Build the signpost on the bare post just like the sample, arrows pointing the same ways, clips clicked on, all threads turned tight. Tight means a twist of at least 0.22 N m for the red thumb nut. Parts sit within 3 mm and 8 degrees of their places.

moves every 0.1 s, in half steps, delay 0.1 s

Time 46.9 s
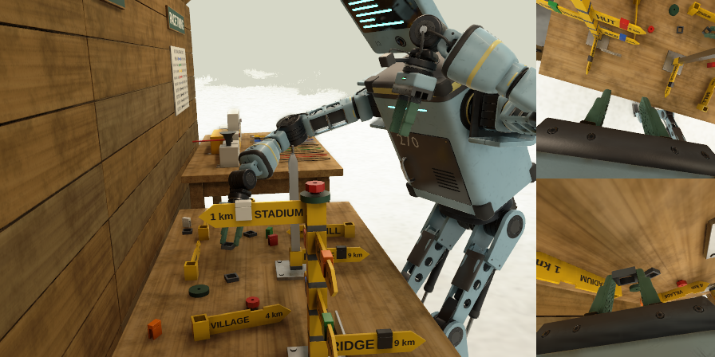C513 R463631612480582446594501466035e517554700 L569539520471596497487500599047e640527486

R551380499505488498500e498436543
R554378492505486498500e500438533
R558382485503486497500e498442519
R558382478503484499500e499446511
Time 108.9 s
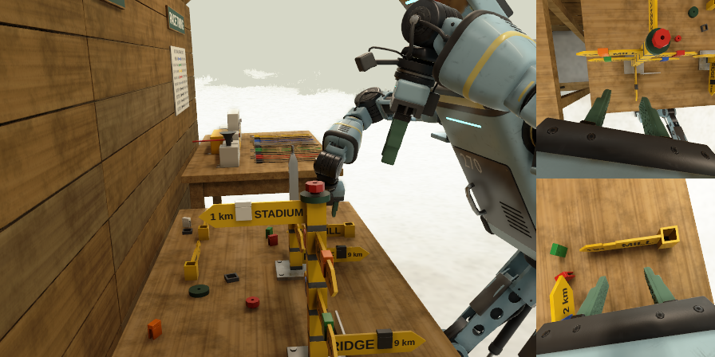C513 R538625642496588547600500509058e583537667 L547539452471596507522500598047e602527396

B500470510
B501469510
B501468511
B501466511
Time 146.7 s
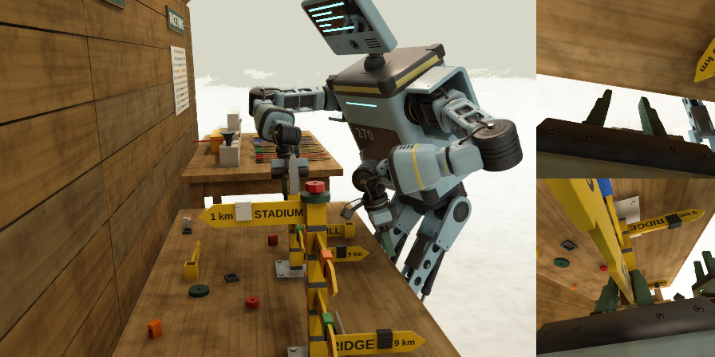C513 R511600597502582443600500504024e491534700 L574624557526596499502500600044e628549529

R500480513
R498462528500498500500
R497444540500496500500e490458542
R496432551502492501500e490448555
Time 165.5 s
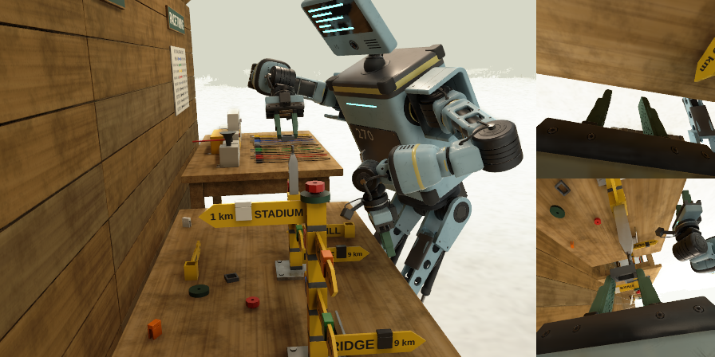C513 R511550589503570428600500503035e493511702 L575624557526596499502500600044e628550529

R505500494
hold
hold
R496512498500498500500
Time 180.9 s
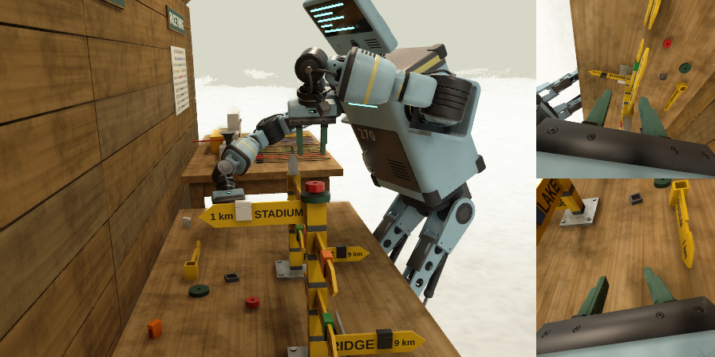C513 R463634650518570430403500475058e501565741 L522553547500597523400500500044e594522526

B501525468
B501528464
B501530461
B502533457
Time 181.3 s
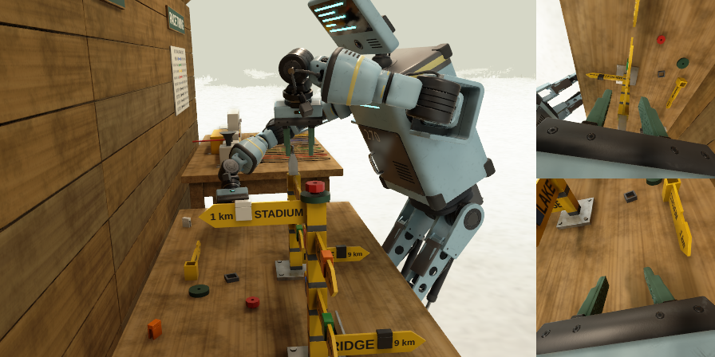C513 R465634654512570429401500483058e509565742 L515553546502597523400500509044e586522520

B502534455
B502536453
B502537451
B502538450
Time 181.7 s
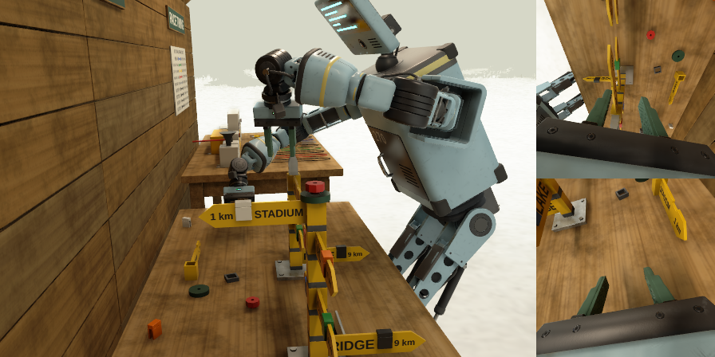C513 R469634660501570428400500498058e528565740 L502554546505597523403500524044e566522508

B502539449
B503540449
B503539449
L498502499 B502538450
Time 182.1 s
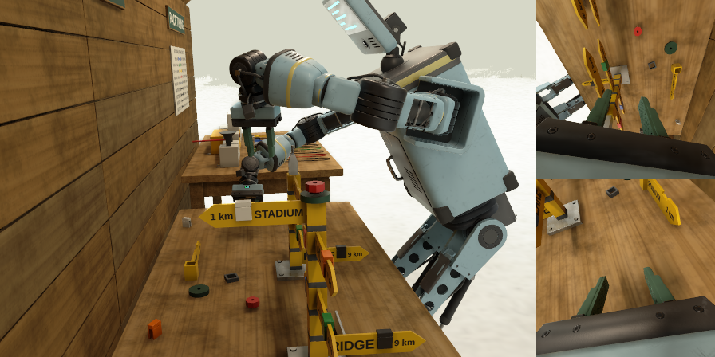C513 R474634666490570429401500514058e545565736 L489553549509597521408500538044e546522501

B502537452
B502536453
B502534456
B502532458
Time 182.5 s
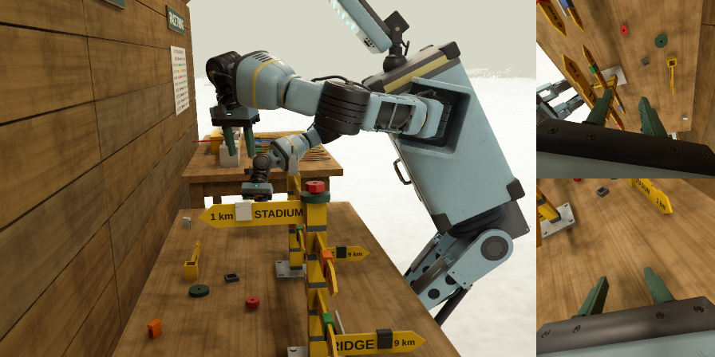C513 R479634671480570431404500528058e559565730 L477554552512597520414500551044e528522497

B501529461
B501527464
B501524469
B501521473
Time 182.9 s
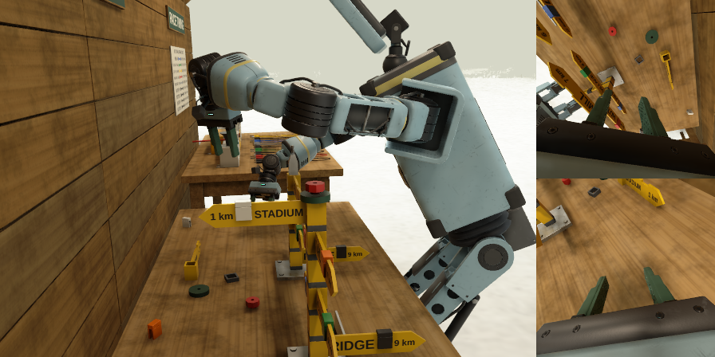C513 R484634674473570434407500538058e568565725 L469554556514597519420500560044e516522496

B501517477
B500514481
B500510486
B500507491
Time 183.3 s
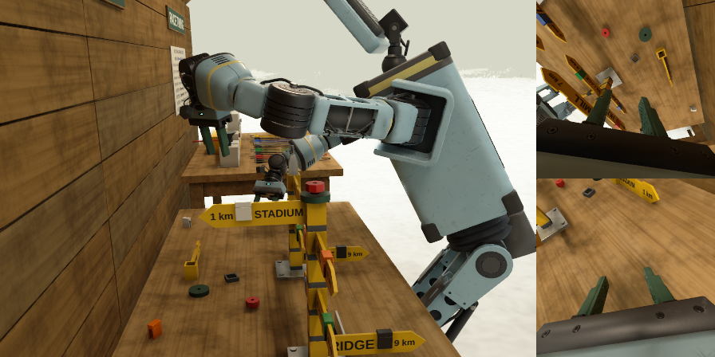C513 R487634676468570436410500544058e574565721 L464554559515597518424500565044e507522496

hold
hold
hold
hold
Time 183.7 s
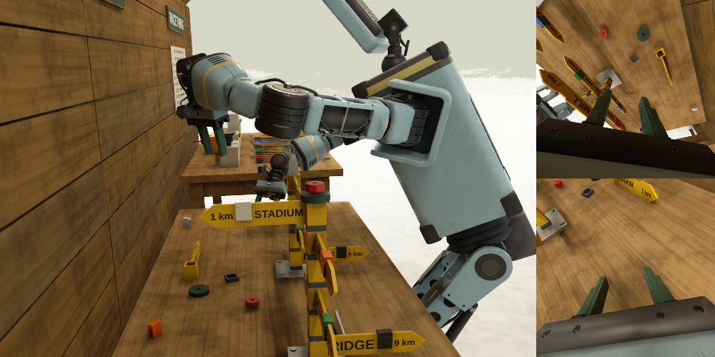C513 R488634676467570436411500546058e576565720 L463554560515597517425500566044e505522496

hold
hold
L488518483497498503500
L474540466493496506500
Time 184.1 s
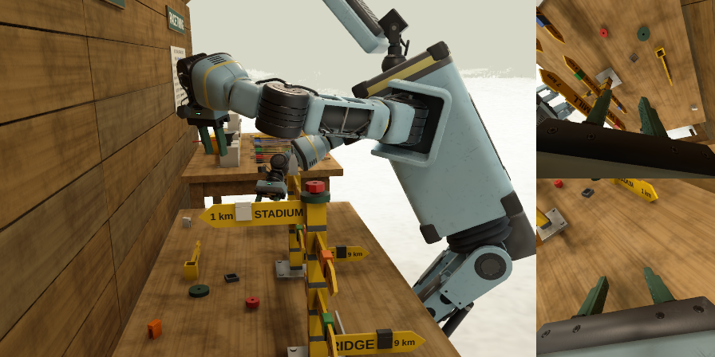C513 R488634676467570436411500546058e576565720 L463554560515597517425500566044e505522496

L457566445486494511500
L446584431479490517500
L441596422473486521500
L440602420469484523500e506522487
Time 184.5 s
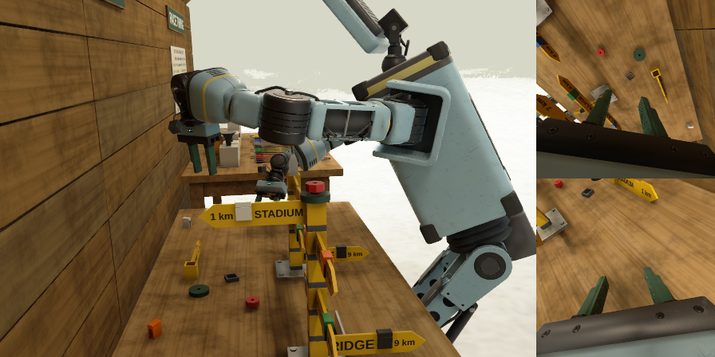C513 R488634676467570436411500546058e576565720 L455567549507599508422500563044e506526493

L441604422469482523500
L444604426471482520500
L447608427475482517500
L452608427478484514500
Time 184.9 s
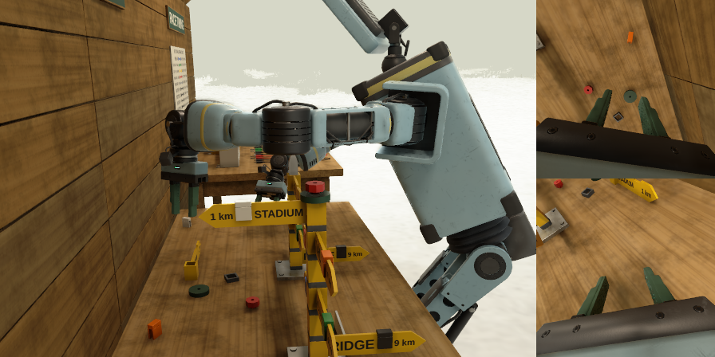C513 R488634676467570436411500546058e576565720 L441592531491598484414501551044e506534492

L457610430484488510500e491536516
L461610431490492507500e488538521
L464608431e490544522
L468602435
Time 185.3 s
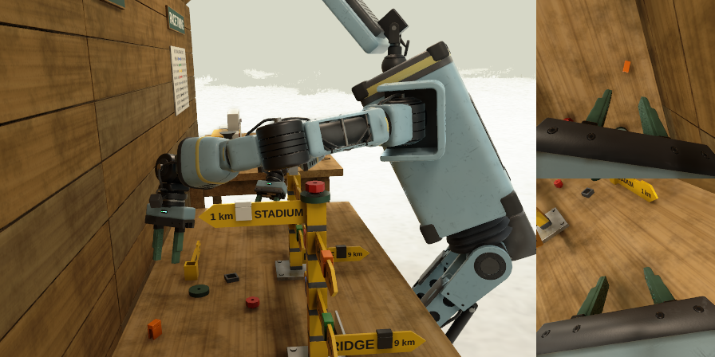C513 R488634676467570436411500546058e576565720 L431615515487595473410500543044e504543497

L476578452499500502500
L486552469
L493524486
hold
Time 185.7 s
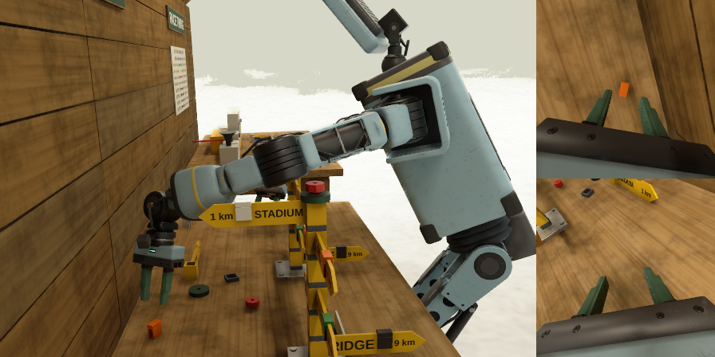C513 R488634676467570436411500546058e576565720 L427630506487595472410500543044e503549500

hold
hold
hold
L499522497500500500492
L498542495500500500485
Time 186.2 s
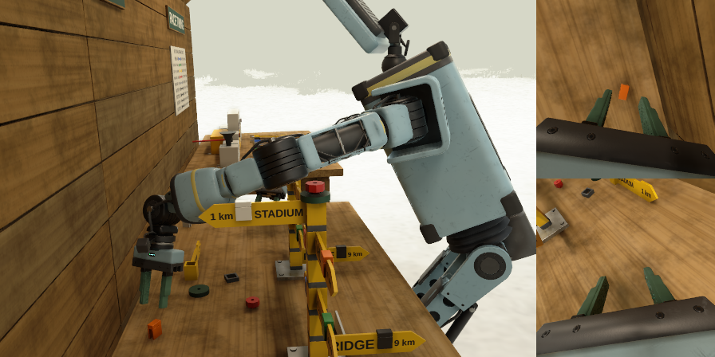C513 R488634676467570436411500546058e576565720 L427630505486595472410500543044e503549500

L496554494
L496552494
L499546493
L498534495
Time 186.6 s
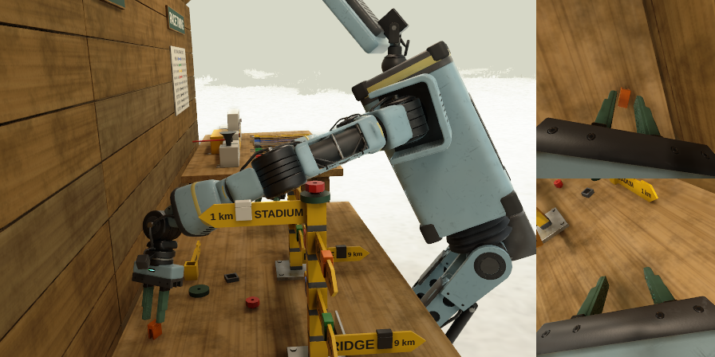C513 R488634676467570436411500546058e576565720 L426642504487595472410500543029e502557506

L499520497
L500508500
L500502500
L500500500500500500471
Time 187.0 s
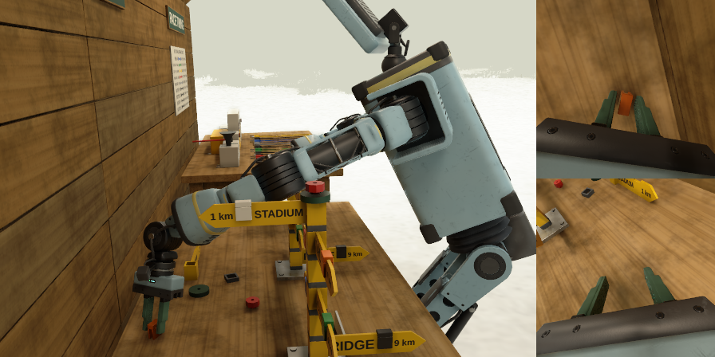C513 R488634676467570436411500546058e576565720 L426645503486595472410500543029e502559508

hold
hold
hold
hold
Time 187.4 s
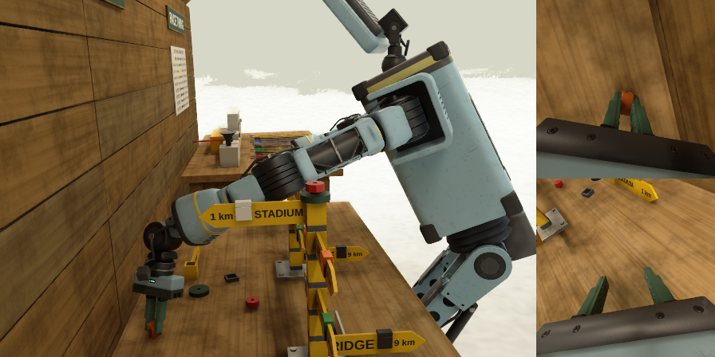C513 R488634676467570436411500546058e576565720 L426646503486595472410500543015e502559508

hold
L502478501
L501452507500504500500e500462471
L496430529497522501500
L493422554495544502500
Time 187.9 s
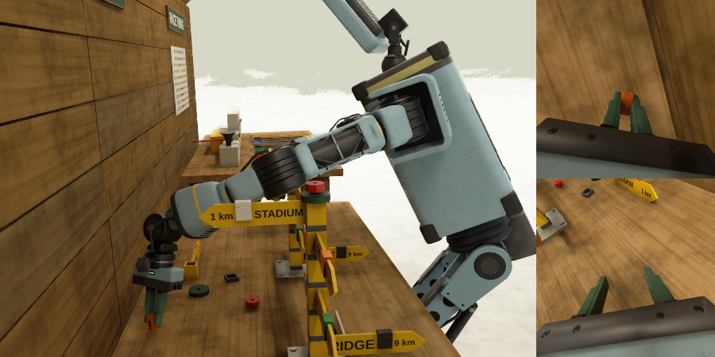C513 R488634676467570436411500546058e576565720 L426637506484595472413500550015e502552503

L493426583494560504500
L494434605495570506500
L501442617495576506500e501466489
L509444623497580507500e499468493
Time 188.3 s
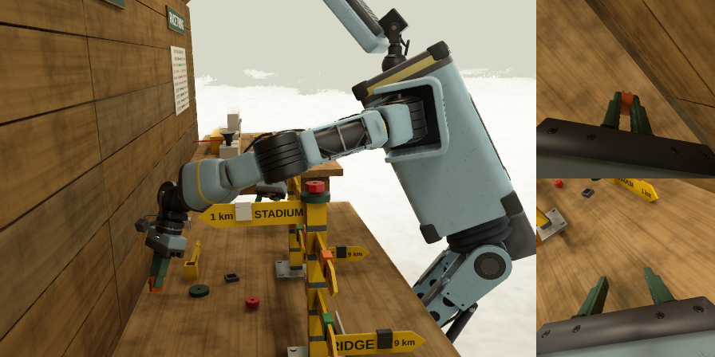C513 R488634676467570436411500546058e576565720 L425622527468593480448500586015e503544498

L519446621497580507500e502472492
L527446618499580506500e505476489
L538446614501582507500e506480487
L545442609502582505500e505478489
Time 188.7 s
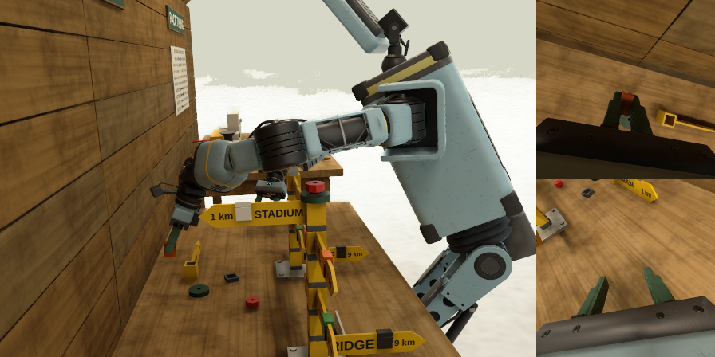C513 R488634676467570436411500546058e576565720 L431610553457590503506500600015e504539496

L554442604502582505500e504478491
L559440602503582503500e503480495
L566440596503582503500e501480498
L570438592504582502500
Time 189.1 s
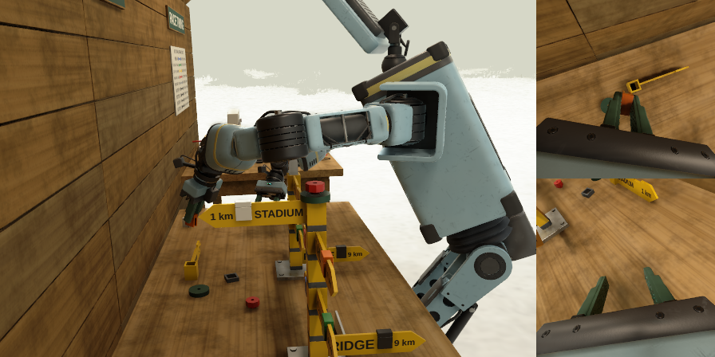C513 R488634676467570436411500546058e576565720 L444597574463588529562501578015e504534495

L579436587504582502500
L581438581503582499500
L585436579502584501500
L588434576502584501500e481482536
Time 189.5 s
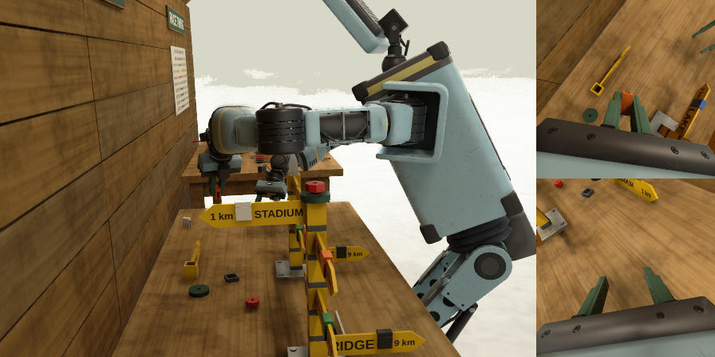C513 R488634676467570436411500546058e576565720 L459585590483588545594500535015e503532496

L594434574501582498500e478476547
L594434569499580497500e475478559
L594434569500578500500e474476572
L594440569500574500500
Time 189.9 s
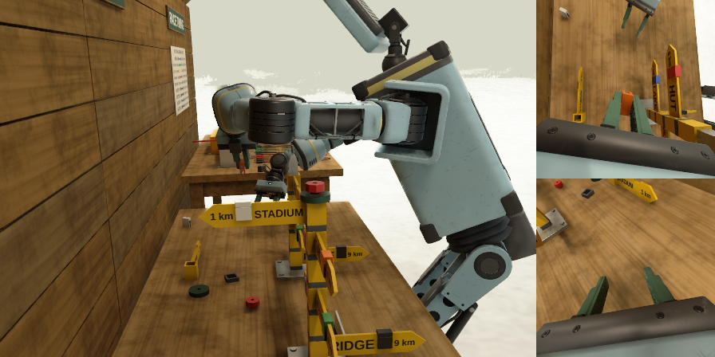C513 R488634676467570436411500546058e576565720 L482569608515588546595500468015e498526510

L587438569499564502500
L580444565497554501500
L558460551498534499500
L539474535500516500500
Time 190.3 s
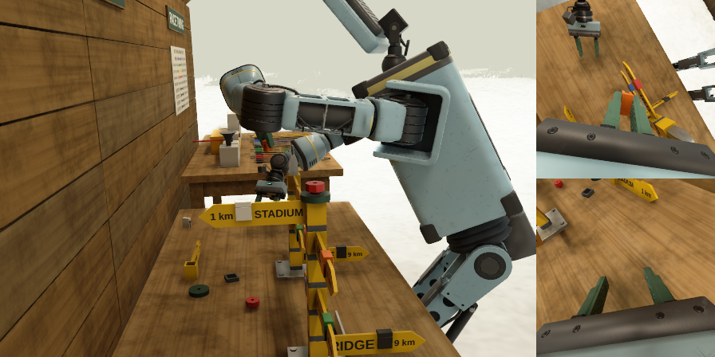C513 R488634676467570436411500546058e576565720 L499558621531588535575500434015e494522527

L518486517e500486520
L505496504500502500500e501492503
L500500500
hold
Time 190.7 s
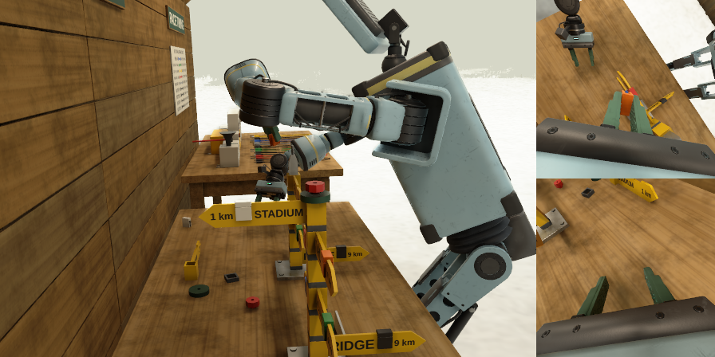C513 R488634676467570436411500546058e576565720 L501556623532588534573500432015e494520529

hold
hold
B500499503
B500498510
B500496521
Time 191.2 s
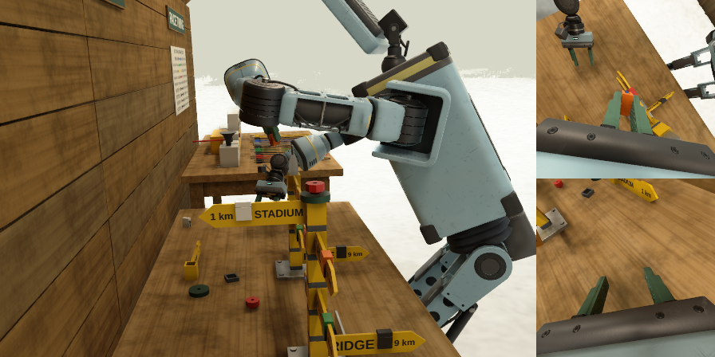C513 R487634675467570436411500545058e574565720 L501556623532588534574500432015e495520528

B500494533
B500492544
B500490553
B500488561
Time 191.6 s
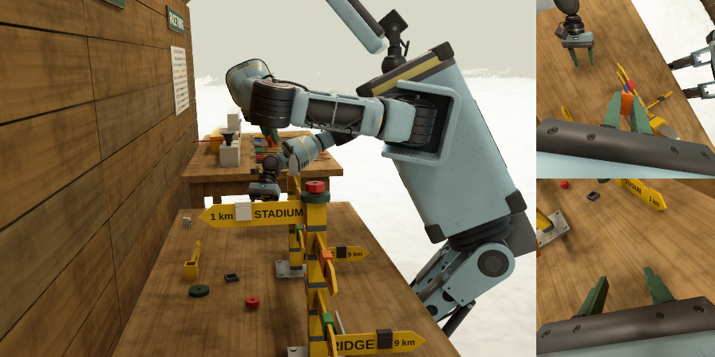C513 R480634664475570433406500535058e560565718 L499556613528588538581500441015e505520517

B500487568
B500487574
B501486577
B501485580
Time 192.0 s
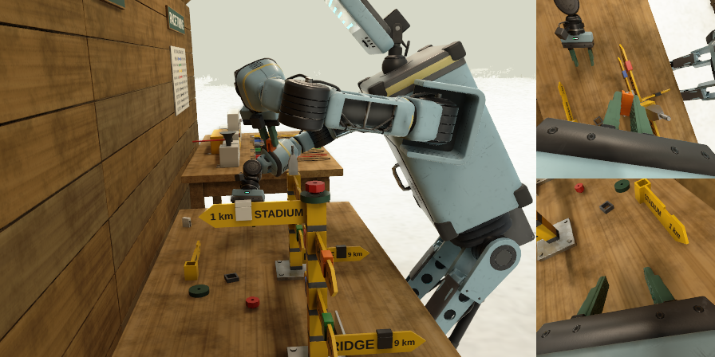C513 R469634640489570429401500515058e535565709 L499556595519588543591500459015e525520501

B501485579
B500486578
B500486574
B500487569
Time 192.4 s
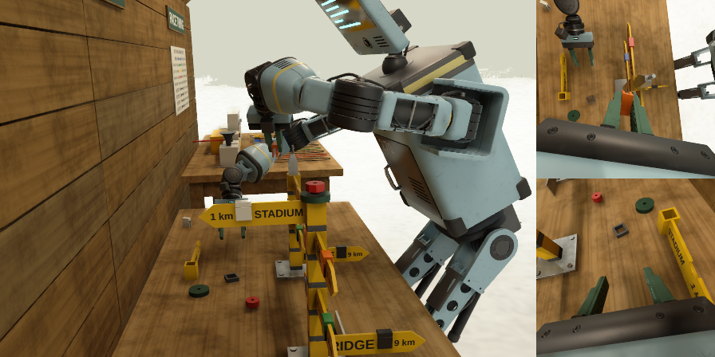C513 R464634615504570428400500494058e517565698 L502556576510588546598500479015e544520492

B501489562
B501490554
B500491546
B500493536
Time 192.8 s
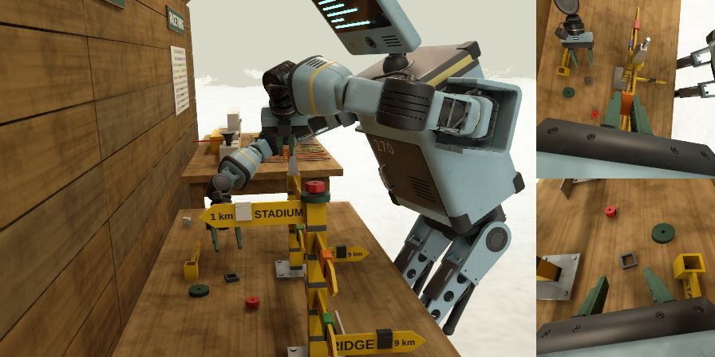C513 R463634589519570431404500473058e497565680 L509556559500588547600500499015e569520485

B500496525
B500498513
hold
hold
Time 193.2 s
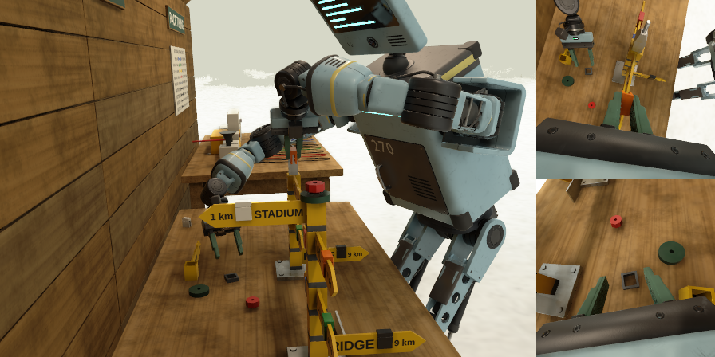C513 R465634581523570432406500467058e494565675 L512556554497588547600500506015e575520484

hold
hold
hold
L498526504
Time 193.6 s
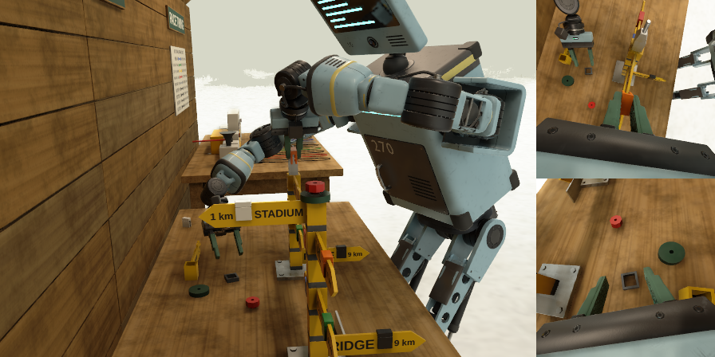C513 R465634581523570432405500467058e494565675 L512556554498588547600500506015e574520484

L496552509500502500500
L493562510
L494552508
L497530505
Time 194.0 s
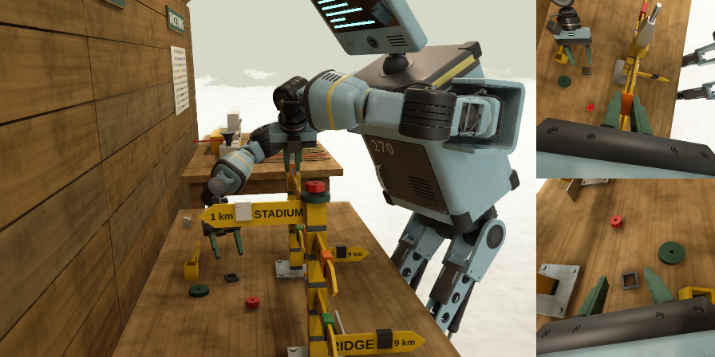C513 R465634581523570432405500467058e494565675 L511566556498588547600499505015e573525484

hold
L500500500
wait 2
L506504501
L514506502502500501500e510498492
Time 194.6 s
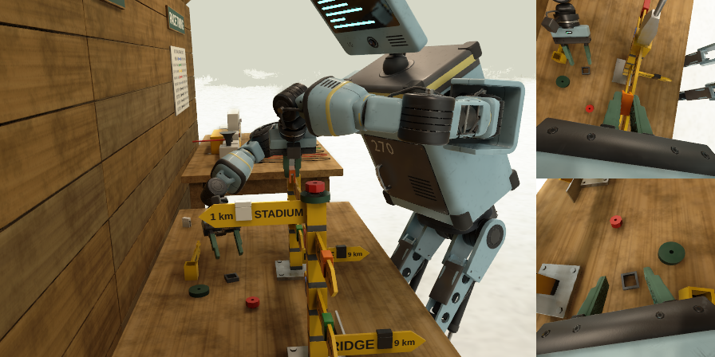C513 R465634581523570432405500467058e494565675 L511569556498588547600500505015e573527484

L518508504
L515508505
L510512502
L503516499
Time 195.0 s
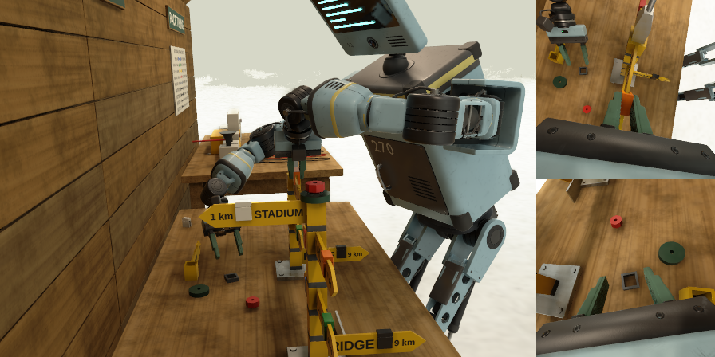C513 R465634581523570432405500467058e494565675 L514571557498588547600500505015e575527483

L500522500
L500528500
L500530500
L500528500
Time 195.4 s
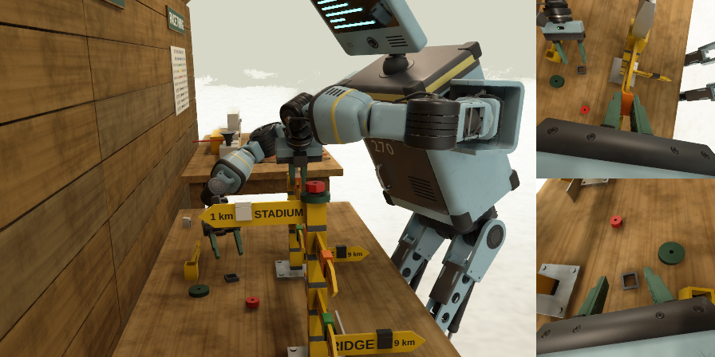C513 R465634581523570432405500467058e494565675 L514576557498588547600500505015e575531482

L500522500
L500516500
L500510500
L500510500500500500500
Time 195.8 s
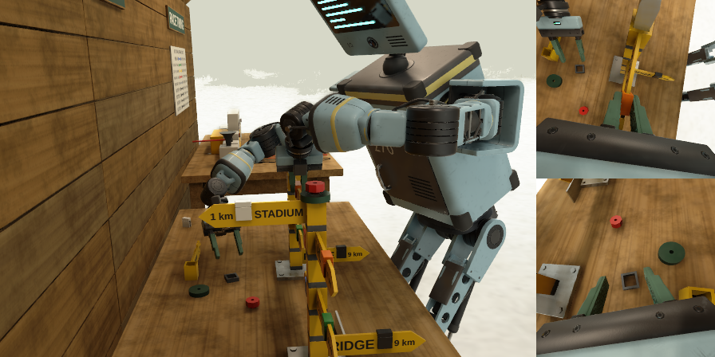C513 R465634581523570432405500467058e494565675 L514579557497588548600500505015e575532482

hold
hold
L500504496502500501500
L500502491505500503500e513502491
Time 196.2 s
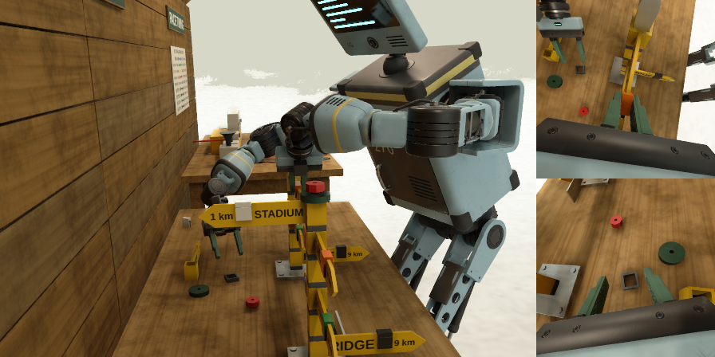C513 R465634581523570432405500467058e494565675 L514579557497587549600501505015e575533482

L501502489
L501500489497500501500
L501502494487500499500
L500502496478500499500
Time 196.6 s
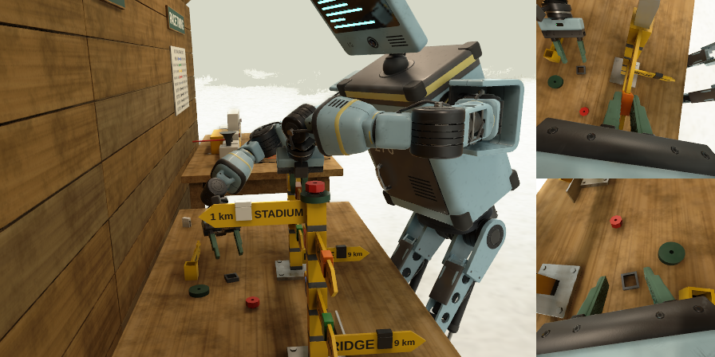C513 R465634581523570432405500467058e494565675 L514579555496587549600502505015e576532481

L500502496478500499500
L499504497483500499500
L500512500489500499500
L499518502
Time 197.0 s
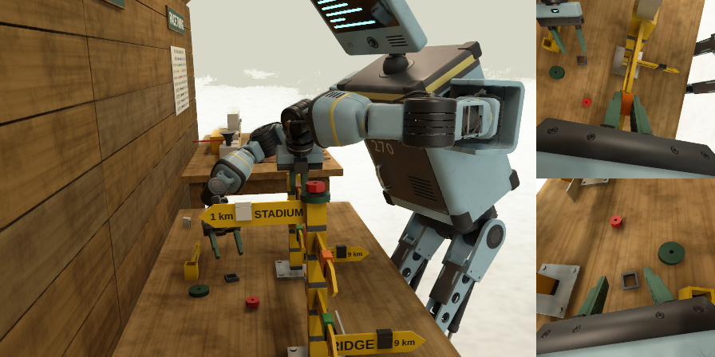C513 R465634581523570432405500467058e494565675 L514580555497593536600501505015e573528484

L501526503
L501536503
L499540502
L499546502
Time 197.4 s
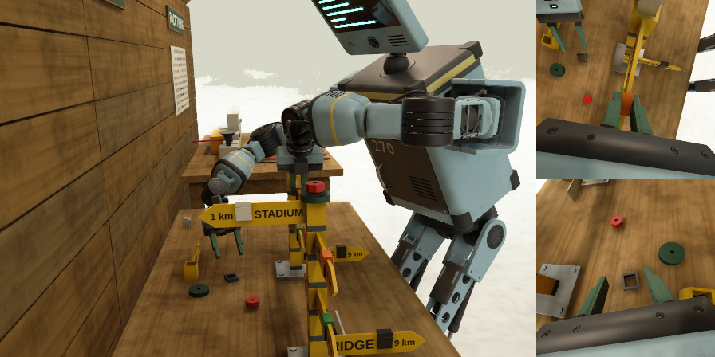C513 R465634581523570432405499467058e494565675 L514581555496593535600502505015e573529484

L499548502
L499544502e497514501
L499532502e497508501
L499516502e497502503
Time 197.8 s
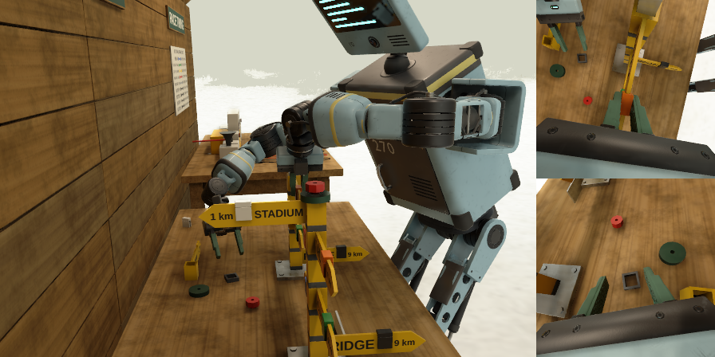C513 R465634581523570432405499467058e494565675 L514581555496593536600502505015e573529484

L499502502e500500500
L499492502e499492502
L499486502
L499482502
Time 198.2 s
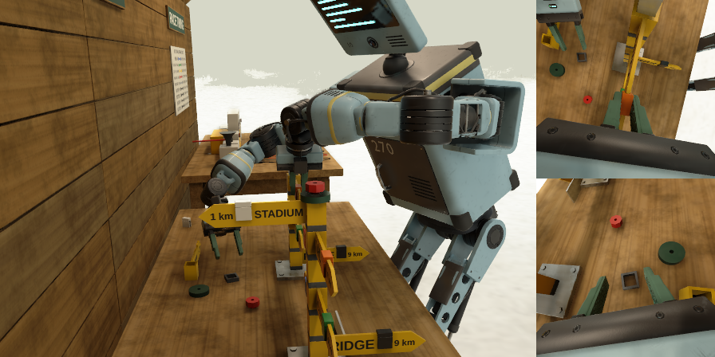C513 R465634581523570432405500467058e494565675 L514580555497594534600501504015e573526484

L500488504
hold
L499498502
L500498500
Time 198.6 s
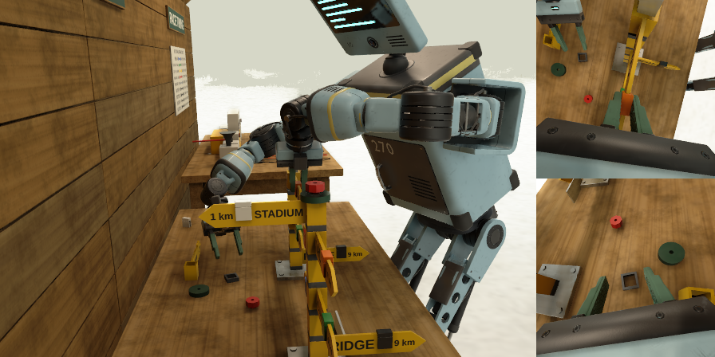C513 R465634581523570432405500467058e494565675 L514578555497594534600502505015e573526484

L501498498
hold
hold
L500498500498500499500
L499498502496500500500
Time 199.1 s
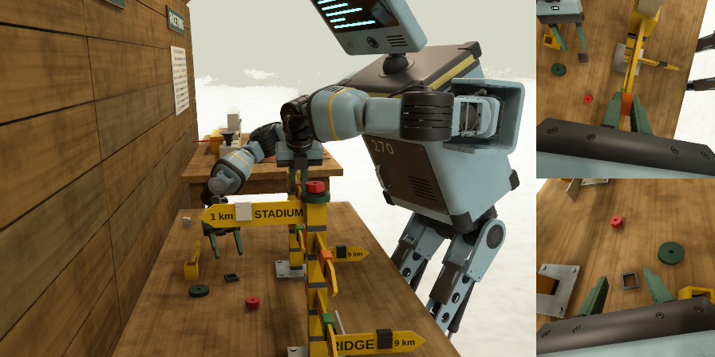C513 R465634581523570432405500467058e494565675 L514578555497594534600502505015e573526485

L499504502496500500500
L500510500498500499513
hold
hold
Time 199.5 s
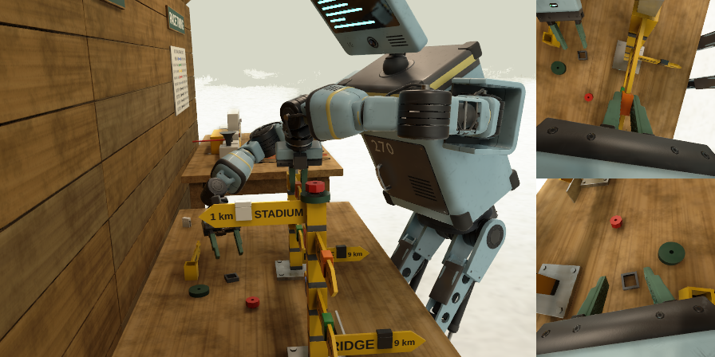C513 R465634581523570432405500467058e494565675 L514579555497595532600501504028e572526485

hold
R500504500500500500496 L500498500
R501522498 L501478494
R501542494500502500496 L500456485500498500500
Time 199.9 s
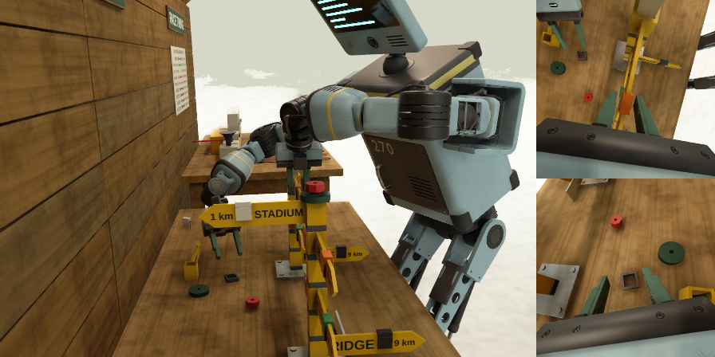C513 R464636581523570432405500467054e494566675 L514577554497595532600501504028e572525485

R502552490 L496438474498488499500
R503552488500504500500 L493432464496474498505e521458492
R503544488 L482440448492452498500e526452492
R503536488 L472456432490430498514e525456494
